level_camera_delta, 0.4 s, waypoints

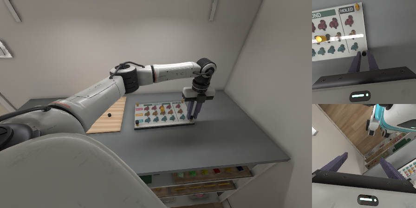R 321 104 -81, 0 100 0, -73 0 68, 128. L 186 433 434, 0 100 0, 99 0 12, 25. Base. Head 43 39. Camera 487, 0 63 78, 100 0 0

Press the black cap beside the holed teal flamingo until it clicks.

R500500500 L500484499500500500475 B500500500
